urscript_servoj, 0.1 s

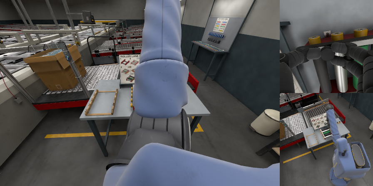R joints -12 136 -78 104 4 31 5, 178 -954 97, -1 1 -100, -10 99 1, 18, tips 0 -21 158, 15 18 159, -15 20 159. Torso joints 674. Base. Head -74 37. Camera 76 -94 654, 22 -77 -60, -96 -28 0
servoj([-0.2055, 2.3660, -1.3650, 1.8129, 0.0642, 0.5368, 0.0791])
rq_move(225)
set_thumb([0.000, -0.021, 0.158])
set_index([0.015, 0.018, 0.159])
set_middle([-0.015, 0.020, 0.159])
set_torso([0.674])
set_base([0.000, 0.000, 0.0000])
set_head([-1.2883, 0.6398])

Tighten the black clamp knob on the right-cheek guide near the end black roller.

servoj([-0.1160, 2.3516, -1.3456, 1.8155, -0.0619, 0.5369, 0.5063])
rq_move(249)
set_thumb([0.000, -0.004, 0.149])
set_index([0.015, 0.007, 0.153])
set_middle([-0.015, 0.006, 0.152])
set_base([0.000, 0.000, -0.0001])
set_head([-1.2872, 0.6400])
